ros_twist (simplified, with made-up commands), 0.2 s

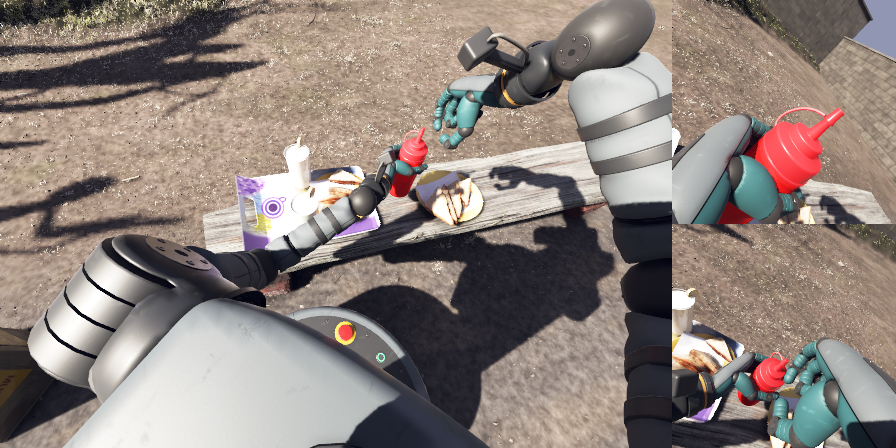R 520 61 503, -7 13 -99, 81 59 2, 9, tips 17 30 107, 18 64 108, 6 43 75, -10 40 67, -22 39 60. L 599 90 373, 73 -66 -20, -67 -74 0, 29, tips 14 -19 122, 21 -65 124, 3 -62 125, -12 -70 121, -27 -87 110. Camera 111 36 786, 43 27 -86, 53 -85 0

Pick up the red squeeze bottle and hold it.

right_twist: {linear: {x: 0.025, y: 0.099, z: -0.044}, angular: {x: -0.30, y: -0.18, z: 0.22}}
right_gripper: {position: 0.009}
right_thumb: {thumb_x: 0.000, thumb_y: 0.000, thumb_z: 0.000}
right_index: {index_x: 0.000, index_y: 0.000, index_z: 0.000}
right_middle: {middle_x: 0.000, middle_y: 0.000, middle_z: 0.000}
right_ring: {ring_x: 0.000, ring_y: 0.000, ring_z: 0.000}
right_little: {little_x: 0.000, little_y: 0.000, little_z: 0.000}
left_twist: {linear: {x: -0.116, y: -0.009, z: 0.010}, angular: {x: -0.04, y: 0.00, z: -0.32}}
left_gripper: {position: 0.014}
left_thumb: {thumb_x: 0.000, thumb_y: 0.000, thumb_z: 0.000}
left_index: {index_x: 0.000, index_y: 0.000, index_z: 0.000}
left_middle: {middle_x: 0.000, middle_y: 0.000, middle_z: 0.000}
left_ring: {ring_x: 0.000, ring_y: 0.000, ring_z: 0.000}
left_little: {little_x: 0.000, little_y: 0.000, little_z: 0.000}
